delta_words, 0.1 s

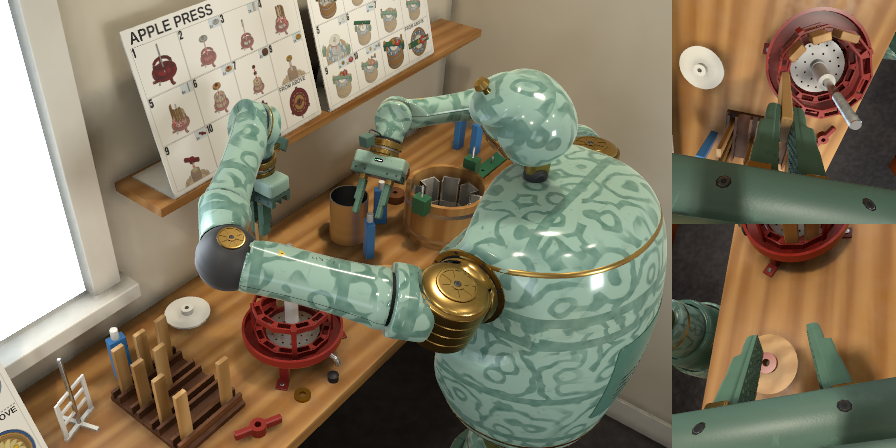R 73 873 1237, -27 75 -60, -91 -1 40, 41. L -134 779 1053, 0 100 -1, 78 0 -63, 9. Base. Camera 1057, 0 59 81, 100 -1 0

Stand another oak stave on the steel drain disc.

R near 1 L right 4 down 22 away 5 tipaway 0 close 9 B500500500
